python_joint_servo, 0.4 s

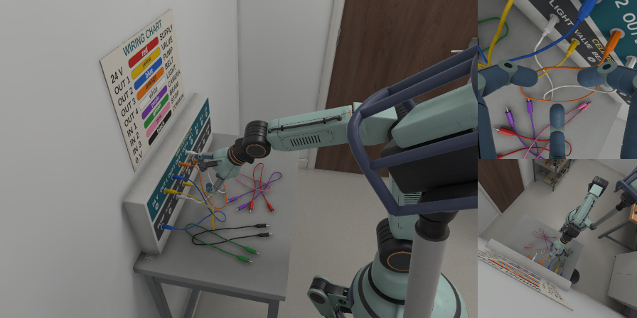R joints -12 -6 103 -17 32 84, 543 77 163, 63 1 -77, 36 -89 28, 46, tips 0 -31 133, 27 16 133, -27 15 132. Torso joints 89. Base. Camera 131 664 829, 35 -68 -64, -89 -45 -2
arm.servo_j([-0.214, -0.103, 1.802, -0.295, 0.561, 1.475])
arm.gripper.move(0.046)
arm.move_thumb(0.000, -0.031, 0.133)
arm.move_index(0.027, 0.016, 0.133)
arm.move_middle(-0.027, 0.015, 0.132)
torso.move(0.089)
base.move(0.000, 0.000, 0.000)

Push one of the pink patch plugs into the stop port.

arm.servo_j([0.050, 0.010, 1.717, -0.084, 0.660, 1.303])
